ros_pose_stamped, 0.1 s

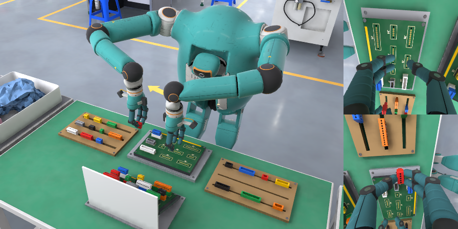R 438 -164 102, -7 0 -100, -100 0 7, 10, tips 0 -14 145, 12 13 146, -12 13 146. L 481 18 93, -6 0 -100, 100 1 -6, 25, tips 0 22 146, 12 -20 146, -12 -21 147. Base. Camera 1302 399 880, -73 -35 -58, -44 90 2
right_pose: {position: {x: 0.4379, y: -0.1644, z: 0.1021}, orientation: {x: 0.705, y: -0.708, z: -0.025, w: 0.022}}
right_gripper: {position: 0.0097}
right_thumb: {thumb_x: 0.0000, thumb_y: -0.0141, thumb_z: 0.1446}
right_index: {index_x: 0.0115, index_y: 0.0128, index_z: 0.1461}
right_middle: {middle_x: -0.0115, middle_y: 0.0128, middle_z: 0.1461}
left_pose: {position: {x: 0.4805, y: 0.0181, z: 0.0932}, orientation: {x: -0.702, y: -0.711, z: 0.020, w: 0.020}}
left_gripper: {position: 0.0249}
left_thumb: {thumb_x: 0.0000, thumb_y: 0.0215, thumb_z: 0.1456}
left_index: {index_x: 0.0115, index_y: -0.0203, index_z: 0.1461}
left_middle: {middle_x: -0.0115, middle_y: -0.0207, middle_z: 0.1466}
base: {forward: 0.0000, left: 0.0000, turn_left: 0.000}

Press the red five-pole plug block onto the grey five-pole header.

right_pose: {position: {x: 0.4493, y: -0.1218, z: 0.0998}, orientation: {x: 0.705, y: -0.709, z: -0.025, w: 0.021}}
right_gripper: {position: 0.0000}
right_thumb: {thumb_x: 0.0000, thumb_y: -0.0003, thumb_z: 0.1384}
right_index: {index_x: 0.0115, index_y: 0.0017, index_z: 0.1420}
right_middle: {middle_x: -0.0115, middle_y: 0.0023, middle_z: 0.1422}
left_pose: {position: {x: 0.4708, y: 0.0703, z: 0.0928}, orientation: {x: -0.704, y: -0.710, z: 0.021, w: 0.022}}
left_gripper: {position: 0.0248}
left_thumb: {thumb_x: 0.0000, thumb_y: 0.0213, thumb_z: 0.1451}
left_index: {index_x: 0.0115, index_y: -0.0204, index_z: 0.1461}
left_middle: {middle_x: -0.0115, middle_y: -0.0201, middle_z: 0.1465}
base: {forward: 0.0000, left: -0.0001, turn_left: 0.000}
